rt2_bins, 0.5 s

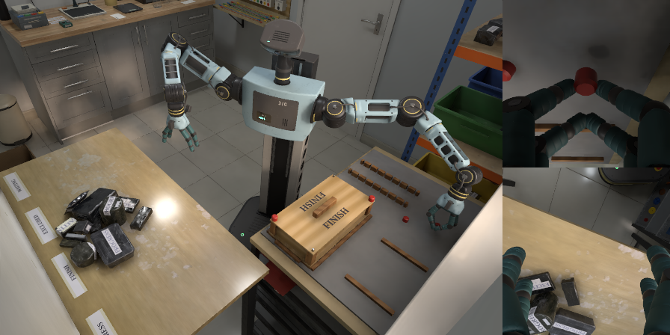R 363 -303 1007, 0 0 -100, 0 100 0, 112, tips 19 -66 131, 19 66 131, -19 66 131, -19 -66 131. L 236 711 871, 31 -13 -94, 39 92 0, 14, tips 18 15 129, 19 -16 130, -19 -5 127, -19 5 127. Base. Camera 1281 399 1850, -70 -29 -65, -41 91 3

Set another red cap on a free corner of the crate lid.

0 128 128 128 128 128 128 0 128 128 128 128 128 128 128 128 128 128 128 128 189 57 141 128 128 128 255 128 130 129 128 126 130 128 125 130 128 130 129 128 128 128
